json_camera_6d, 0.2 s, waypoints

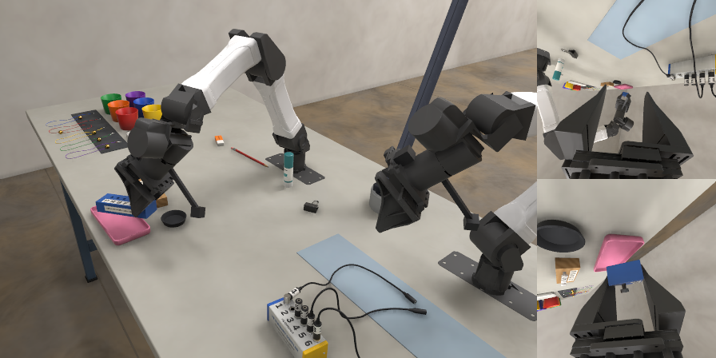R -273 63 945, -69 57 45, -29 36 -89, 44. L 213 71 791, -67 46 58, -37 46 -81, 62. Camera 601, 0 -87 -49
{"right": {"position": [-0.273, 0.063, 0.945], "rotation": [0.669, 0.738, 0.084, -0.285, 0.359, -0.888], "gripper": 0.044}, "left": {"position": [0.213, 0.071, 0.791], "rotation": [0.638, 0.758, 0.137, -0.373, 0.460, -0.806], "gripper": 0.062}}

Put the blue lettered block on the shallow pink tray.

{"right": {"position": [-0.303, 0.068, 0.956], "rotation": [0.587, 0.809, -0.033, -0.476, 0.312, -0.822], "gripper": 0.034}, "left": {"position": [0.213, 0.070, 0.791], "rotation": [0.638, 0.758, 0.137, -0.374, 0.460, -0.806], "gripper": 0.062}}
